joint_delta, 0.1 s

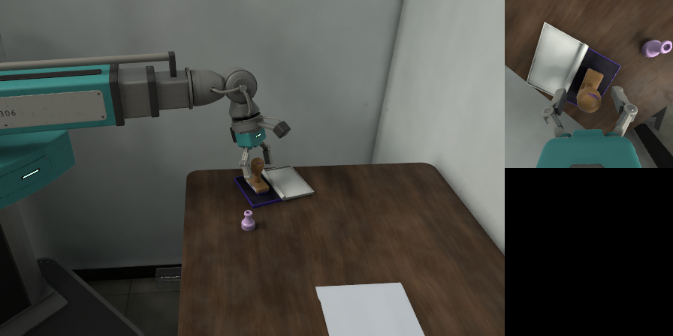R joints -53 47 45 -14 -79 51, 454 460 58, 31 1 -95, 5 -100 1, 64. Torso joints 504. Camera 960 -188 610, -53 65 -55, 77 64 2

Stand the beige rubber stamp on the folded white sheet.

R500500500500500500504
